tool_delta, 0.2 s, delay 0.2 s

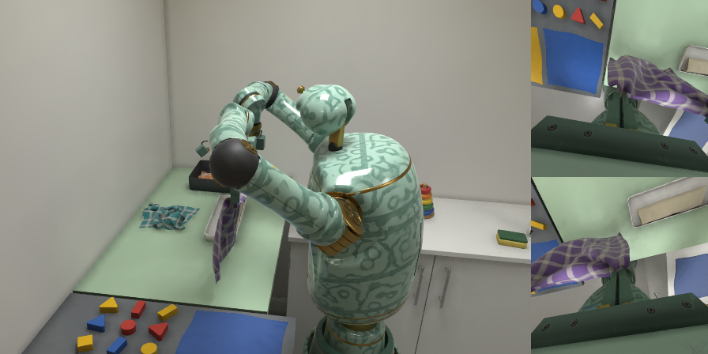R -32 555 1291, 1 100 1, 15 -1 99, 2. L -62 552 1109, 0 100 0, 15 0 99, 2. Base. Camera 857, 1 40 91, 100 -3 0

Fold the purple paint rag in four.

R500500500500500500498 L500500500500500500498 B500500500
